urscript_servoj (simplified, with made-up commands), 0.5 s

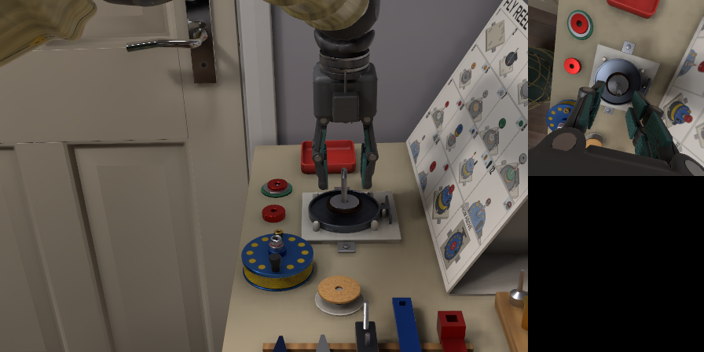R joints 116 9 55 83 -58 -66 -14, 806 90 90, 0 0 -100, 95 -30 0, 46. Torso joints 565. Camera 522 -711 548, 18 86 -48, 97 -24 -6
servoj([2.0216, 0.1597, 0.9525, 1.4457, -1.0118, -1.1455, -0.2467])
rq_move(150)
set_torso([0.565])

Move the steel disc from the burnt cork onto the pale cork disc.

servoj([2.0084, 0.1528, 0.9386, 1.4455, -1.0194, -1.1245, -0.2433])
